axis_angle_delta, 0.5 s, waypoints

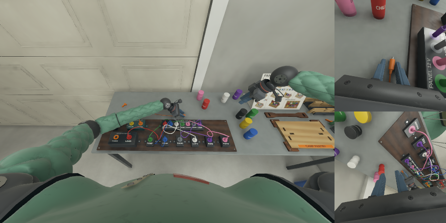R 584 -448 302, 17 30 -94, -86 51 0, 27. L 676 -135 16, 2 -71 -71, -100 -3 0, 27. Base. Head 0 54. Camera 135 -5 815, 58 0 -81, 0 -100 0

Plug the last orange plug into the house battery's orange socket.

right position: 0.0 -0.1 -0.1
left position: 0.1 0.0 -0.2; rotation: 0.25 -0.64 0.73 0.1; gripper: 0.0
base: 0.0 0.0 0.0
head: -0.1 -0.1
